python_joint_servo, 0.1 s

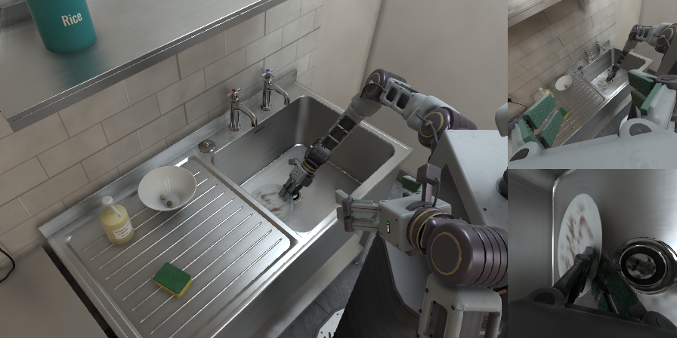R joints 30 74 -96 71 30 24 -54, 392 -564 52, 55 32 -77, -67 -39 -64, 8. L joints 76 47 -19 134 -68 84 18, 321 64 859, 24 -80 -55, -96 -28 -1, 112. Torso joints 451. Camera 523 494 1414, 0 -66 -75, -100 -1 1
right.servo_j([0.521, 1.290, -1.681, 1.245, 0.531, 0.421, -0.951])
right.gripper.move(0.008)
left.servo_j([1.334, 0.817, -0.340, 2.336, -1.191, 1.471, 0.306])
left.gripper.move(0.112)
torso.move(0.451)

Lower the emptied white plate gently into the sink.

right.servo_j([0.529, 1.274, -1.692, 1.229, 0.513, 0.408, -0.928])
right.gripper.move(0.000)
